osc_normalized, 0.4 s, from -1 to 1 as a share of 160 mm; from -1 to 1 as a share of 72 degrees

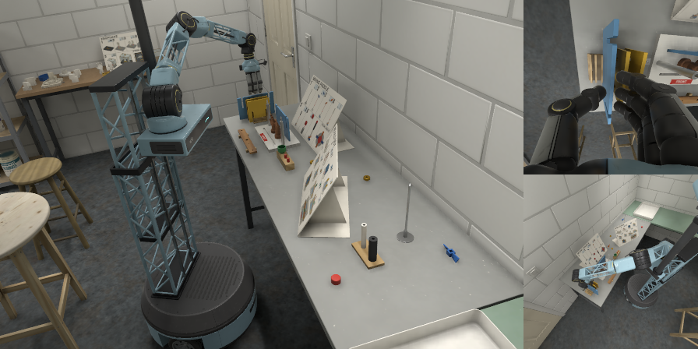R 232 801 177, 7 -13 -99, 45 -88 15, 14, tips 0 -20 176, 30 17 178, 0 17 178, -30 17 178. Base. Camera 855 -1483 1034, -23 82 -52, 97 21 -11

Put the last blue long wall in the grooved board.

[0.002, -0.010, -0.099, 0.002, 0.003, -0.003, 0.82, 0.000, 0.006, 0.000, 0.000, -0.009, 0.000, 0.000, 0.000, 0.000, 0.000, 0.000, 0.000, 0.000, 0.000, 0.000]
